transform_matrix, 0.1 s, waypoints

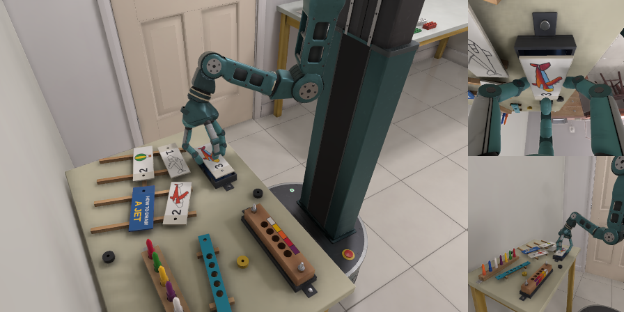R 383 4 47, -3 55 -83, -88 38 28, 46, tips 0 -38 152, 34 20 152, -15 9 147. Base. Camera 654 673 678, -34 -67 -66, -89 46 -1
matrix: -0.474 -0.880 -0.031 0.383 -0.742 0.381 0.551 0.004 -0.473 0.284 -0.834 0.047; gripper: 0.046; thumb: 0.000 -0.038 0.152; index: 0.034 0.020 0.152; middle: -0.015 0.009 0.147
base: 0.000 0.000 0.000

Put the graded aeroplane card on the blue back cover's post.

matrix: -0.474 -0.880 -0.031 0.384 -0.742 0.381 0.551 0.004 -0.473 0.284 -0.834 0.042; gripper: 0.032; thumb: 0.000 -0.022 0.148; index: 0.013 0.010 0.145; middle: -0.015 0.008 0.147
